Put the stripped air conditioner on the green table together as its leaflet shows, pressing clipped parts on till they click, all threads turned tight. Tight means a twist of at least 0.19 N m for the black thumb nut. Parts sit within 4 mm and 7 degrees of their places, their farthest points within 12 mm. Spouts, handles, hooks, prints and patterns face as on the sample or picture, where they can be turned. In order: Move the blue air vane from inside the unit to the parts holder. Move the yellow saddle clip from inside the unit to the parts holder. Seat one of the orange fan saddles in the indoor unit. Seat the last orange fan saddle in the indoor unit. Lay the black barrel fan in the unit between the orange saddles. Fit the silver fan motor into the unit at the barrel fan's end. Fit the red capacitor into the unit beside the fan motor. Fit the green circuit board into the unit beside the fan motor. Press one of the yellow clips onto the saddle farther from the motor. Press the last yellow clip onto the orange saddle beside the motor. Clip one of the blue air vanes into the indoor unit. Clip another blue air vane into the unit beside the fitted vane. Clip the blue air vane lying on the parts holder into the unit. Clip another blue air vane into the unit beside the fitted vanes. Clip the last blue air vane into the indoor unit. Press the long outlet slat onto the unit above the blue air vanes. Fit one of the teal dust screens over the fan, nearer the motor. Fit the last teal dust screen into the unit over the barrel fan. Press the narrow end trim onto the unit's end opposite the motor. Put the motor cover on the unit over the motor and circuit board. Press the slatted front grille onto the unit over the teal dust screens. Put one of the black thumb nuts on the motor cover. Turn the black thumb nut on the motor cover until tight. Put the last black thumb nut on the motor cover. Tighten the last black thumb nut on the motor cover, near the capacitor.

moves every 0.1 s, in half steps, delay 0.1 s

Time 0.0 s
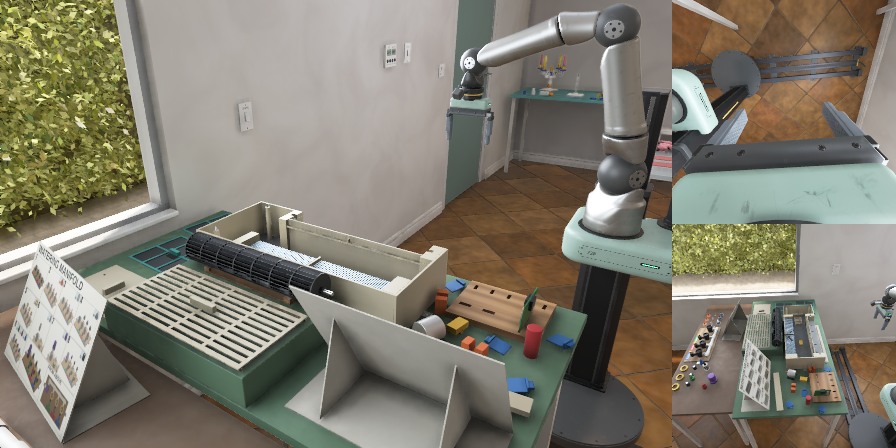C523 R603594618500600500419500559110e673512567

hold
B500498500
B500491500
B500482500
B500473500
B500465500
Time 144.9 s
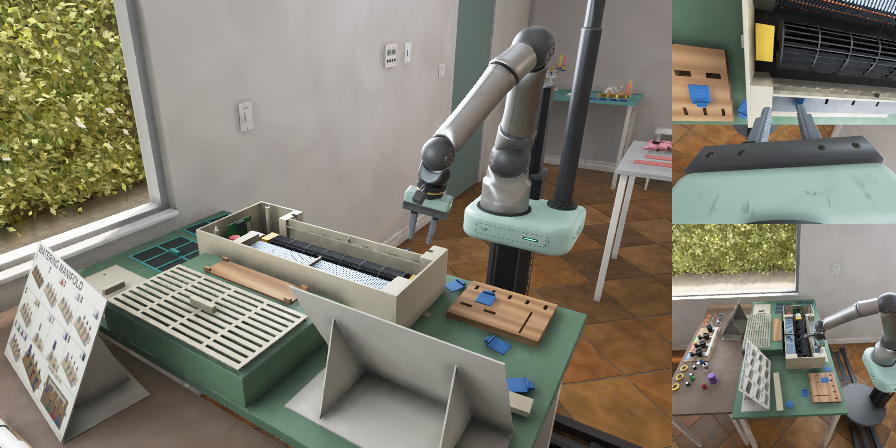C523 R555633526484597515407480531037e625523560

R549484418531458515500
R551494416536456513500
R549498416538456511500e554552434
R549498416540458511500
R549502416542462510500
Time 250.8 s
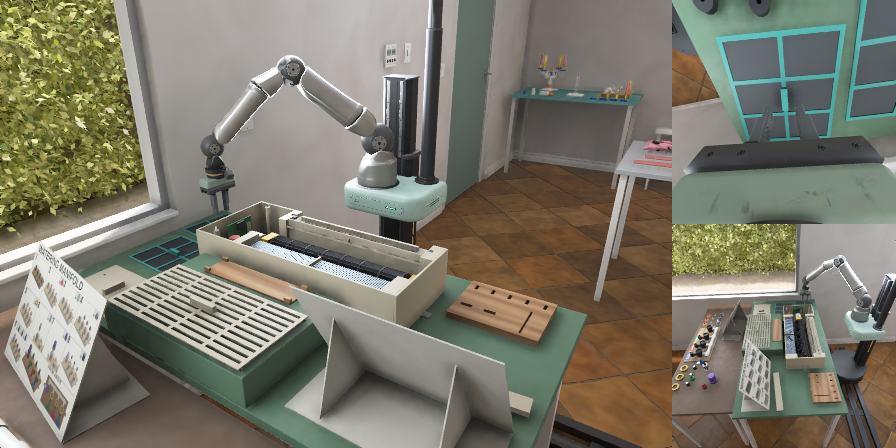C523 R399660645501600500432501426033e464545672

R498512502
R500502500
hold
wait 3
R500510500
R500524500500502500500
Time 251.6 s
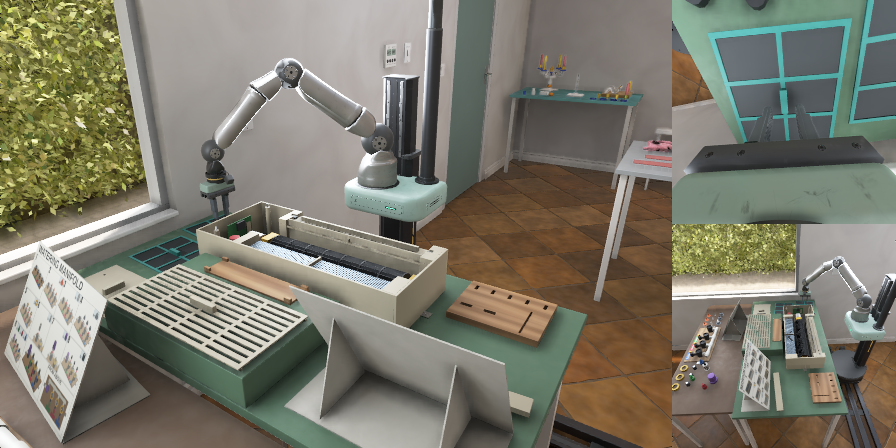C523 R399662645500600500432500426033e463546672

R500538500
R502544498
R500538498
R500526500
hold
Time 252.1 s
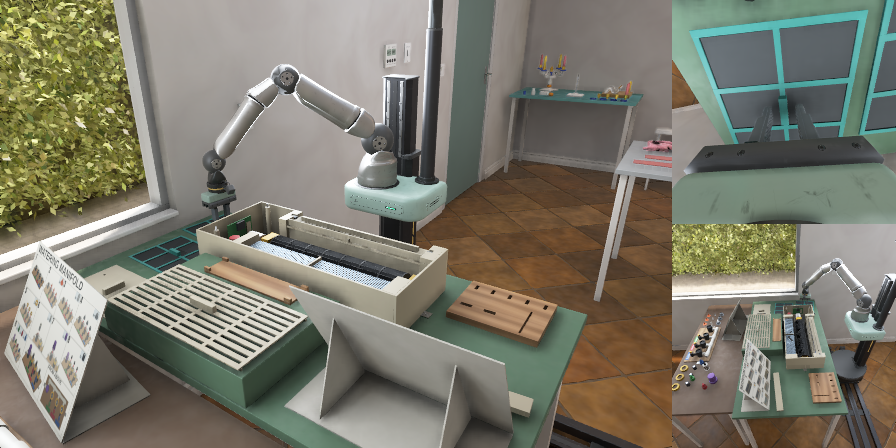C523 R399672645501600500432501427033e460552671

hold
R500500500498500500467
hold
R500500500500500500500
hold
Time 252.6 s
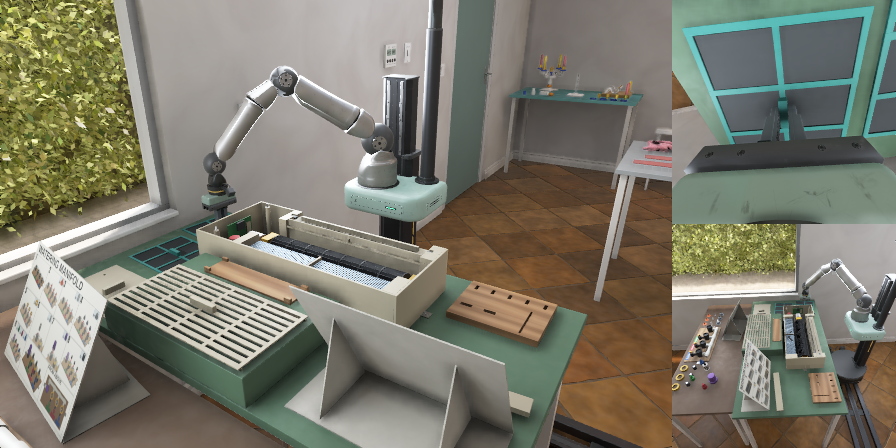C523 R399673645501600499432500427011e459552671

hold
hold
R500488500
R500470500
R500446500
R500424500
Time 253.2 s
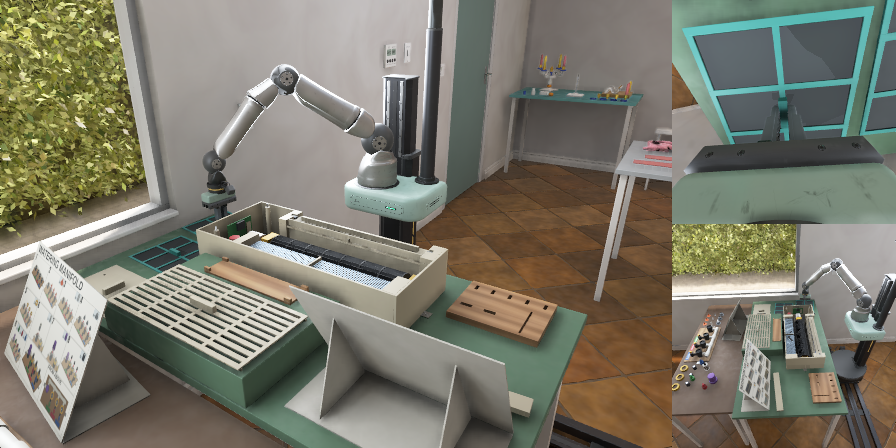C523 R399668645500600500432500427011e462548672

R500406500500498500500
R502398498
R510400488500498500500
R521408473500496500500
R540432449
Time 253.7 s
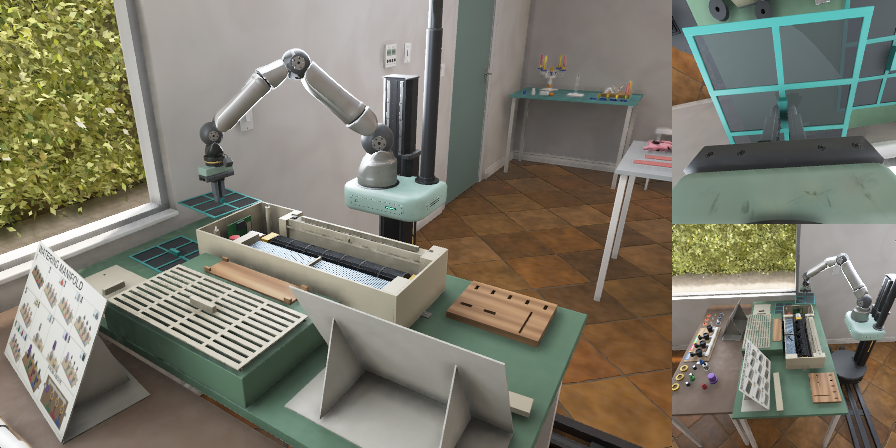C523 R401642643500600500433500426011e474535673

R555458430500496500500
R561482420
R563496420500498498500
R565500418500498498500
R565498418500498500500
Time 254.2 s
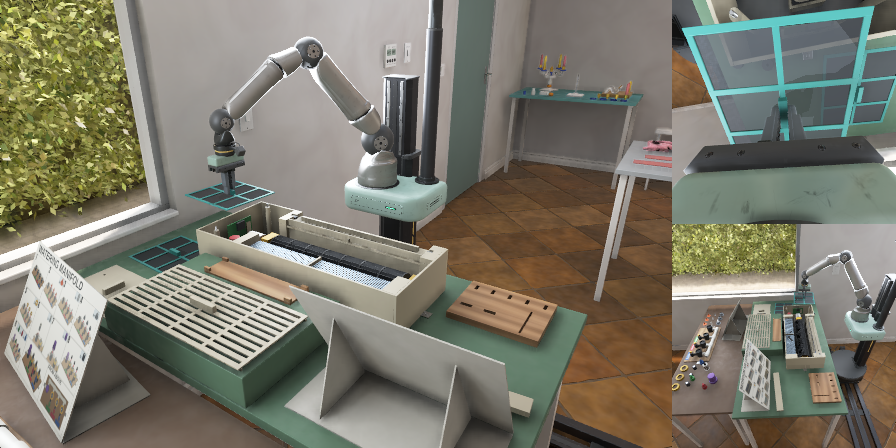C523 R417634623500600500435500424011e483529665

R565498416500496500500
R565500416
R565500418500498500500
R565500418
R565500418500498500500
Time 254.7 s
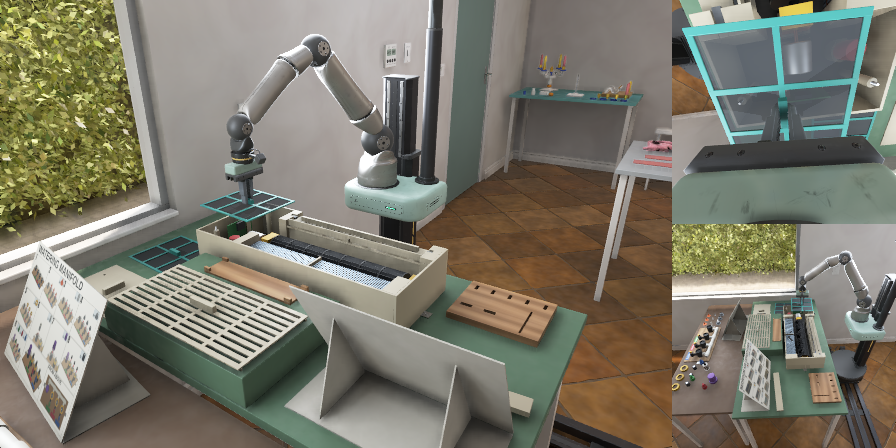C523 R435634600500600500437500422011e488527654

R565500416500496500500
R565500416498496500500
R565502418
R565506418500498500500
R565510418500496500500
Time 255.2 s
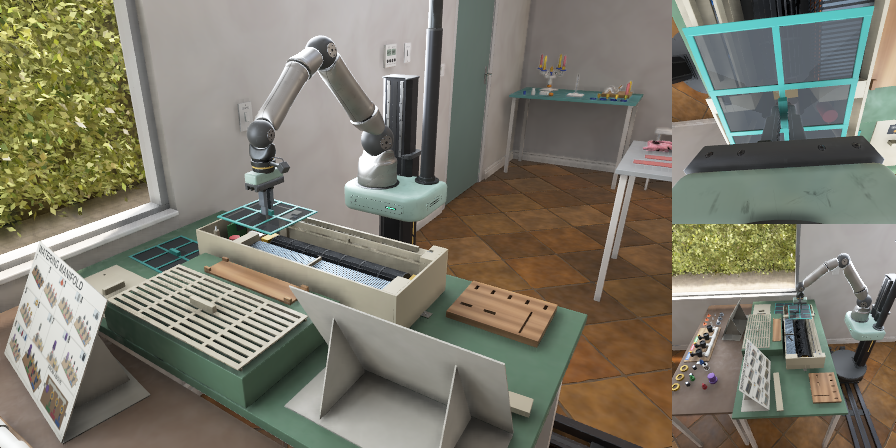C523 R453634577500600500439500421011e492529642

R563510420
R559510426500498500500
R548510438
R536508455
R519502477
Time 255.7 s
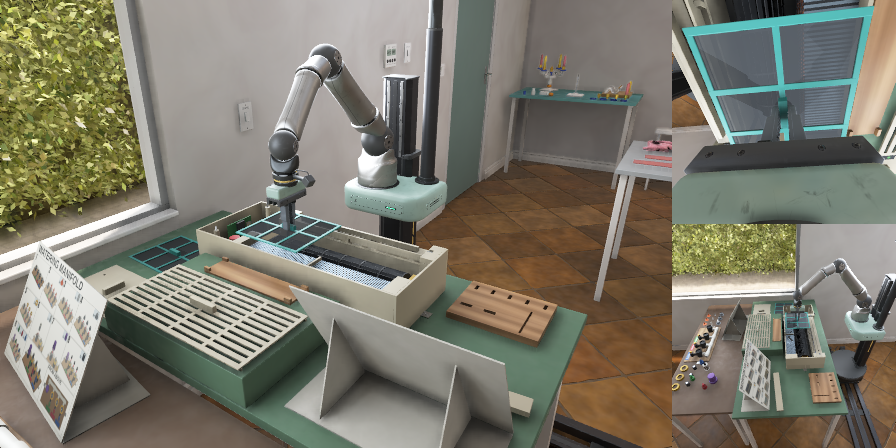C523 R469637557500600500441500420011e495535630

R506500490
hold
hold
R500500502
hold
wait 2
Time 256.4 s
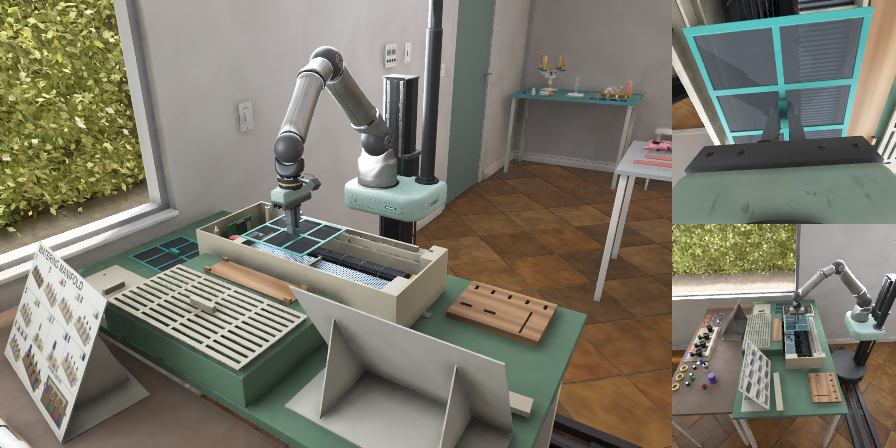C523 R471637554500600500441500420011e495535630

R500510500500498500500
R502518500498498498500
R502522500
R500520502500500500500
R500520500
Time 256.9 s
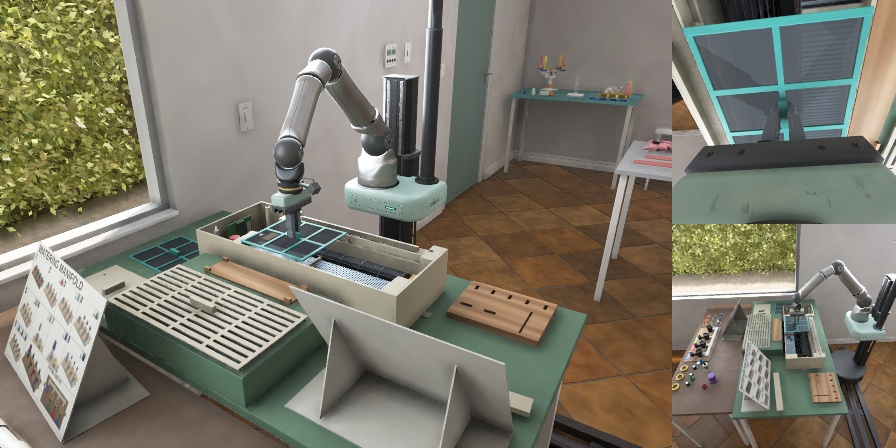C523 R471642555501600499441500419011e494536629

R500518500
R500522500
R500528500
R500528500
R500524500
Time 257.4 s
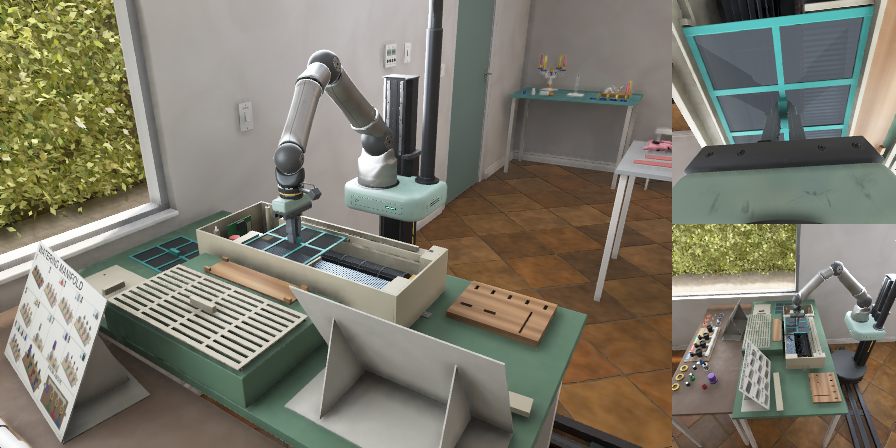C523 R471645555500600499441499419011e494538627

R500518500
hold
hold
R500516502
R500518502
hold
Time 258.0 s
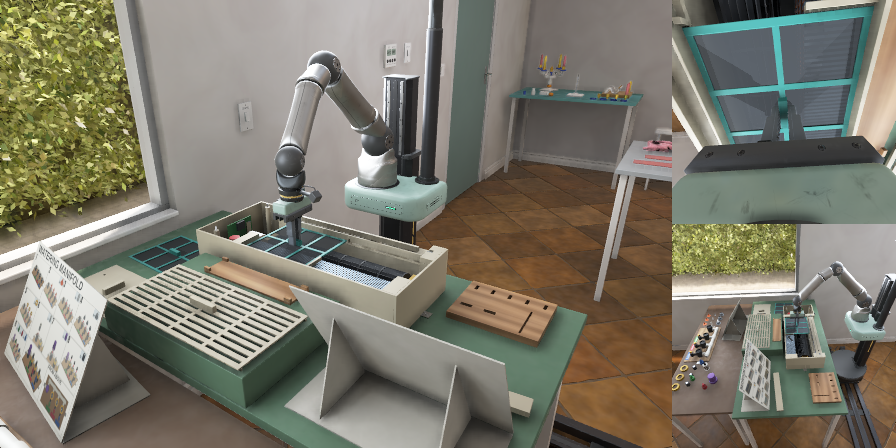C523 R471646554500600499441499419011e493538627

hold
hold
R500508502500500500513
R500500502
R500498500
hold
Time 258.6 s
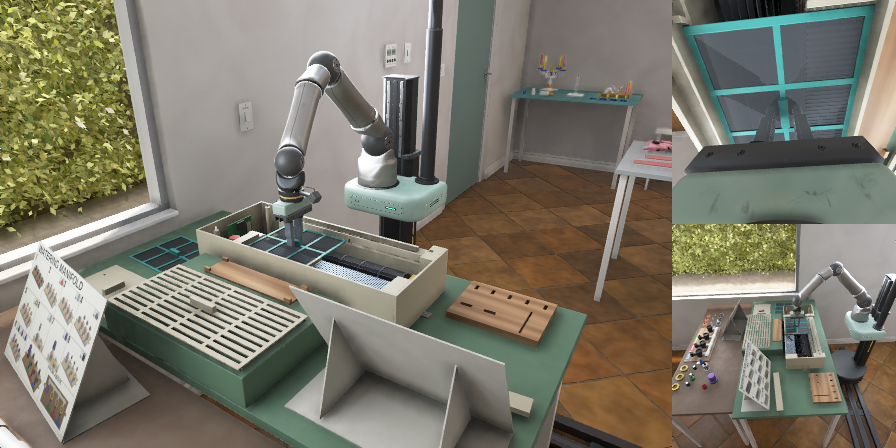C523 R471646555500600499441500419024e493538627

hold
hold
R500488500
R496472502
R480456507502500500500
R459450517504500502503
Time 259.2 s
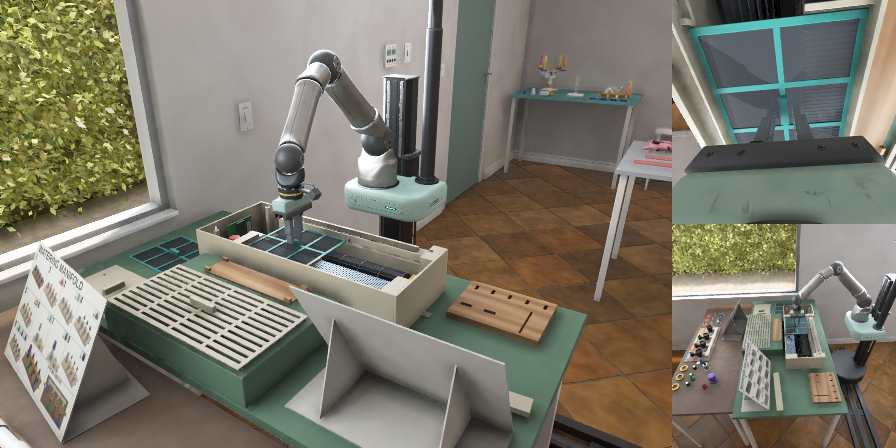C523 R470642555500600499441500419024e494536629

R433460528504502504500
R413472537504502506500
R403480538506500508500
R402486540506500508505
R400492540506502508500
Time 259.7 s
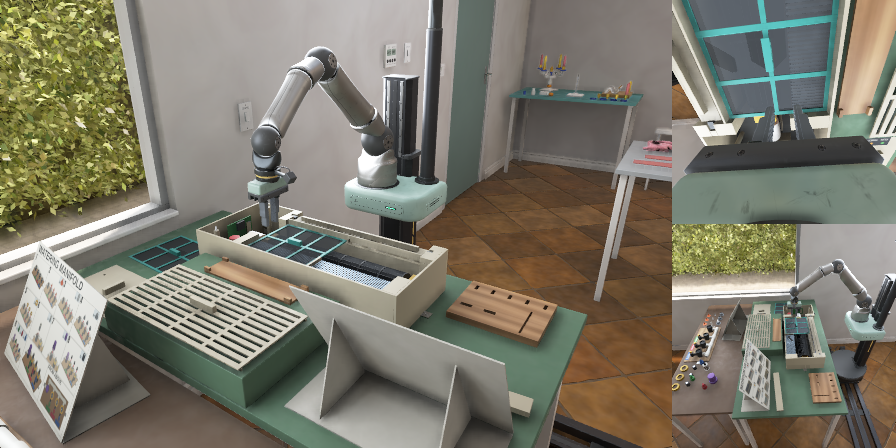C523 R449633564495600504441500419032e489536634

R400496540506502508500
R402500540508502508500
R400500540506502508500
R400500540506502508500
R400502540506502508503
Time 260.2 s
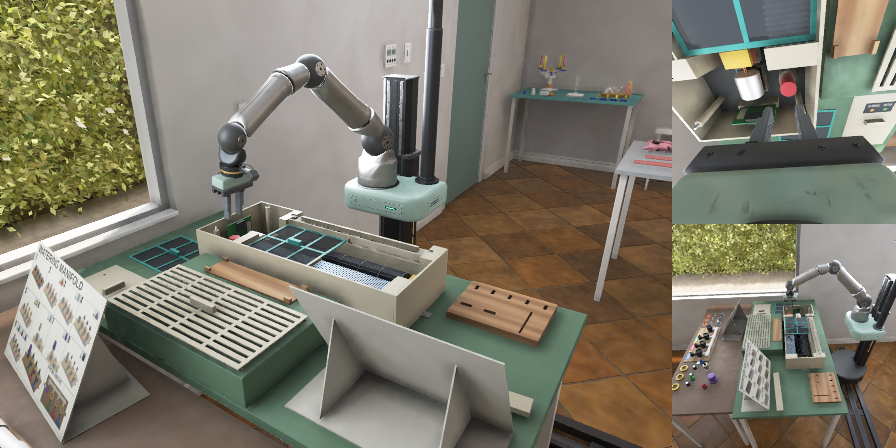C523 R421632575488599510439500421032e480543636

R403506538506500508500
R402514540506500508500
R411532537506502508500
R419552533506502508500
R425568529506500508500
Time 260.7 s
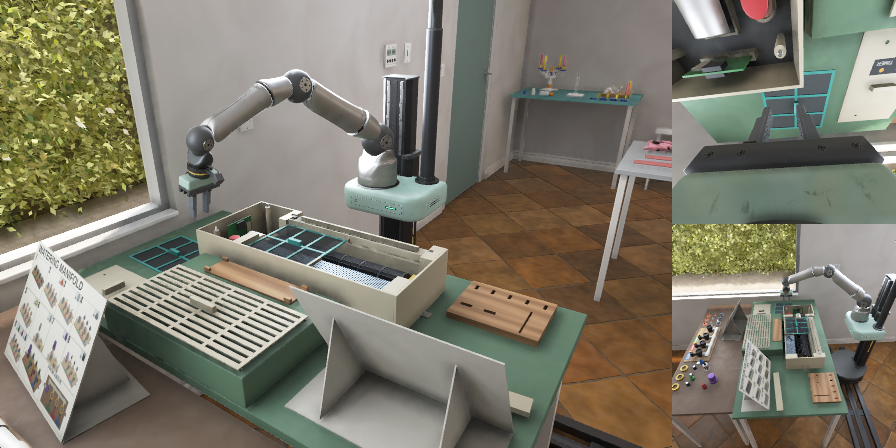C523 R394637586481597516438501421035e469556635

R431574527506500508500
R435576526504502508500
R441572524504502508500
R451560520504500506500
R466544513502500504500
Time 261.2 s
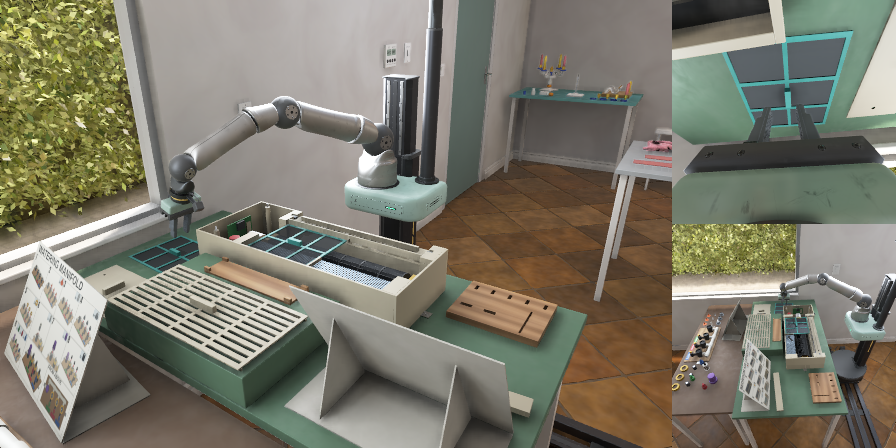C523 R376657594475595521437501422035e460576633

R480522507
R492508504
hold
hold
hold
